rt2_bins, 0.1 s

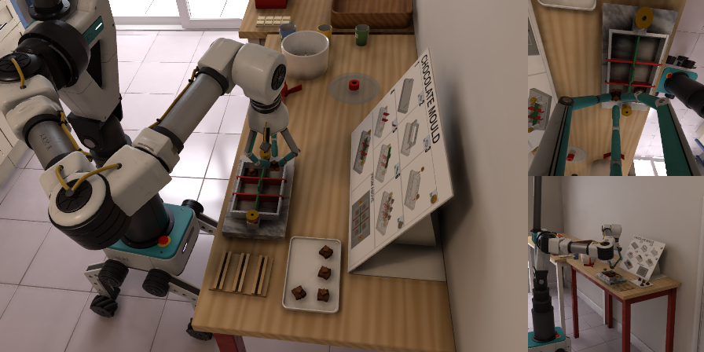R 531 -97 91, -4 20 -98, -95 30 10, 19, tips 0 -17 199, 15 9 199, -12 7 198. Base. Camera 765 -806 847, -24 64 -74, 96 26 -8

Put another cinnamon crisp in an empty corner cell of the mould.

0 128 129 123 129 128 128 230 128 128 128 128 128 128 128 128 128 128 128 128
